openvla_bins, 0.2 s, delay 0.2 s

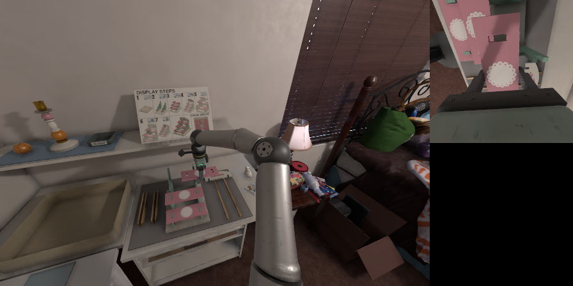R -82 167 789, -2 86 50, -26 -49 83, 69. Camera 743, 0 -86 -51

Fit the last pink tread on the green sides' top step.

100 135 130 128 128 127 137
